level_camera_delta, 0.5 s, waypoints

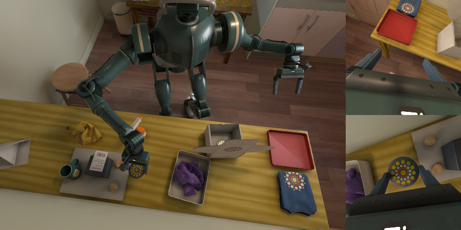R -173 847 122, -9 91 -40, -98 0 21, 77. L 594 777 505, 3 71 -71, -100 0 -4, 110. Base. Camera 979, 0 90 43, 100 0 0

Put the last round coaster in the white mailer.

R663465599491466500490 L500500500 B500500500
